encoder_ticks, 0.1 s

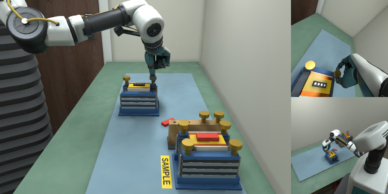R joints 21 38 80 64 -78 -51, 493 -408 122, 0 0 -100, 71 70 0, 8, tips 9 30 125, 21 62 126, 7 45 69, -10 42 62, -22 41 56. Torso joints 449. Base. Camera 97 -1089 398, 43 80 -41, 88 -48 -1
2282,2476,2956,2780,1157,1471,8,9,30,125,21,62,126,7,45,69,-10,42,62,-22,41,56,449,0,0,2048

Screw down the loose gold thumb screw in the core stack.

2281,2476,2957,2779,1157,1472,0,20,46,120,17,48,121,7,45,68,-10,42,62,-22,41,56,449,0,0,2048
